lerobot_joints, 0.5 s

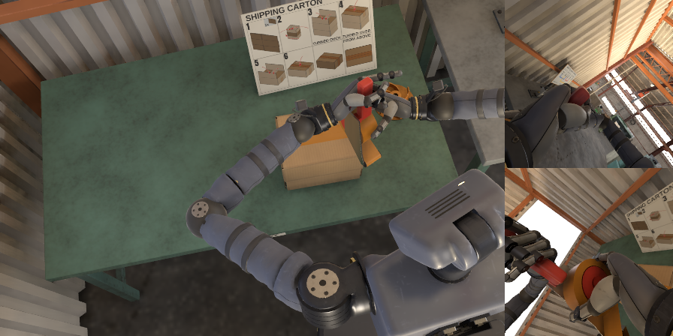R joints 81 47 -112 102 47 29 120, 491 -8 400, -35 94 2, 94 35 -6, 96, tips 18 -13 122, 21 107 122, 4 107 126, -11 106 122, -28 106 101. L joints 72 40 -83 105 17 28 153, 448 -58 554, -58 -79 20, -81 57 -12, 0, tips 29 -72 101, 21 -107 124, 7 -38 67, -9 -33 64, -22 -42 102. Torso joints 855. Base. Camera -91 281 1674, 39 1 -92, -27 -95 -12
{"right_j1.pos": 81.3, "right_j2.pos": 47.1, "right_j3.pos": -112.5, "right_j4.pos": 102.4, "right_j5.pos": 46.8, "right_j6.pos": 28.5, "right_j7.pos": 119.9, "right_grip.pos": 100, "right_thumb_x.pos": 18.1, "right_thumb_y.pos": -12.9, "right_thumb_z.pos": 122.4, "right_index_x.pos": 21.5, "right_index_y.pos": 107.5, "right_index_z.pos": 122.3, "right_middle_x.pos": 3.7, "right_middle_y.pos": 106.6, "right_middle_z.pos": 125.7, "right_ring_x.pos": -11.3, "right_ring_y.pos": 105.7, "right_ring_z.pos": 121.7, "right_little_x.pos": -27.9, "right_little_y.pos": 105.9, "right_little_z.pos": 100.6, "left_j1.pos": 72.5, "left_j2.pos": 40.0, "left_j3.pos": -82.8, "left_j4.pos": 105.0, "left_j5.pos": 16.6, "left_j6.pos": 28.1, "left_j7.pos": 153.3, "left_grip.pos": 0, "left_thumb_x.pos": 28.7, "left_thumb_y.pos": -72.1, "left_thumb_z.pos": 101.3, "left_index_x.pos": 21.5, "left_index_y.pos": -107.2, "left_index_z.pos": 123.7, "left_middle_x.pos": 6.8, "left_middle_y.pos": -38.4, "left_middle_z.pos": 66.8, "left_ring_x.pos": -9.2, "left_ring_y.pos": -32.7, "left_ring_z.pos": 64.2, "left_little_x.pos": -22.3, "left_little_y.pos": -42.2, "left_little_z.pos": 102.3, "t1.pos": 854.7, "forward.pos": 0.0, "left.pos": 0.0, "turn_left.pos": 0.0}

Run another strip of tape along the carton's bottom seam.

{"right_j1.pos": 81.5, "right_j2.pos": 47.1, "right_j3.pos": -112.7, "right_j4.pos": 101.8, "right_j5.pos": 45.8, "right_j6.pos": 29.8, "right_j7.pos": 119.6, "right_grip.pos": 100, "right_thumb_x.pos": 17.9, "right_thumb_y.pos": -16.7, "right_thumb_z.pos": 121.7, "right_index_x.pos": 21.6, "right_index_y.pos": 111.3, "right_index_z.pos": 120.2, "right_middle_x.pos": 3.3, "right_middle_y.pos": 110.4, "right_middle_z.pos": 123.6, "right_ring_x.pos": -11.6, "right_ring_y.pos": 109.3, "right_ring_z.pos": 119.6, "right_little_x.pos": -27.9, "right_little_y.pos": 109.9, "right_little_z.pos": 98.6, "left_j1.pos": 72.8, "left_j2.pos": 40.4, "left_j3.pos": -83.2, "left_j4.pos": 105.6, "left_j5.pos": 17.1, "left_j6.pos": 27.3, "left_j7.pos": 154.4, "left_grip.pos": 0, "left_thumb_x.pos": 28.8, "left_thumb_y.pos": -80.3, "left_thumb_z.pos": 94.3, "left_index_x.pos": 23.6, "left_index_y.pos": -110.0, "left_index_z.pos": 122.7, "left_middle_x.pos": 2.7, "left_middle_y.pos": -39.7, "left_middle_z.pos": 60.4, "left_ring_x.pos": -9.3, "left_ring_y.pos": -32.9, "left_ring_z.pos": 60.4, "left_little_x.pos": -21.4, "left_little_y.pos": -41.0, "left_little_z.pos": 101.7, "t1.pos": 854.9, "forward.pos": 0.0, "left.pos": 0.0, "turn_left.pos": 0.0}
